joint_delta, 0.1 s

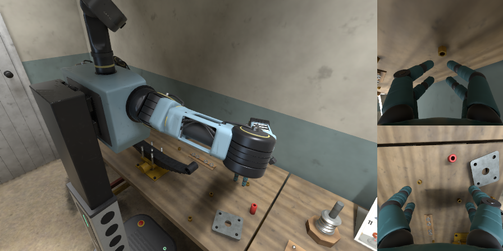R joints 51 94 -71 114 -96 71 22, 359 -434 156, 0 0 -100, -100 1 0, 106, tips 18 -61 131, 19 61 131, -19 61 131, -19 -61 131. L joints 87 39 -131 91 -106 15 107, 527 137 53, 35 -41 -84, 75 66 0, 23, tips 18 20 131, 19 -19 131, -19 -20 131, -19 20 131. Torso joints 790. Base. Camera -245 -627 740, 64 56 -52, 66 -75 2

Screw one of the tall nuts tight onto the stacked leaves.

R500499500499500500500501t500500500i500500500m500500500r500500500 L443514556493350532648501t500500501i500500500m500499500r500500500 B500500500
